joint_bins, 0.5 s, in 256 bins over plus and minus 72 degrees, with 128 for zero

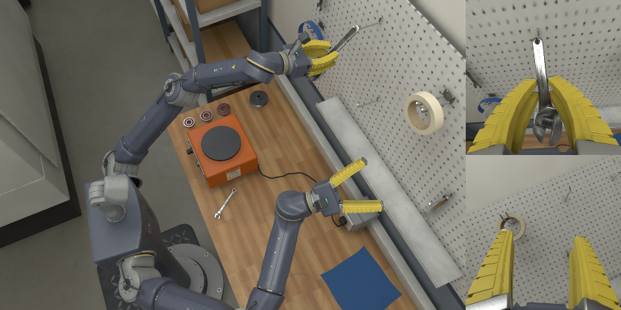R joints 122 39 -95 93 26 -72 -40, 776 -266 775, 90 -13 41, 10 -86 -50, 99. L joints 135 8 -95 42 92 -78 -115, 812 131 846, 96 11 -25, 12 -99 0, 19. Camera 365 -589 1739, 7 48 -88, 96 -28 -7

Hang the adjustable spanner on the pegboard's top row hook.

128 128 128 128 128 128 128 229 124 138 118 155 90 147 157 1
